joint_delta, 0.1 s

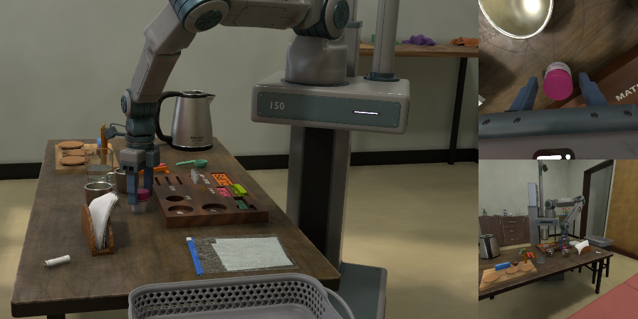R joints 25 83 -47 113 101 49 -43, 225 -379 40, 0 1 -100, -99 10 0, 62. Torso joints 441. Base. Camera 1535 203 512, -94 -24 -26, -26 96 4

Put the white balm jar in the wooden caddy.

R504507506494509497495500 B500500500
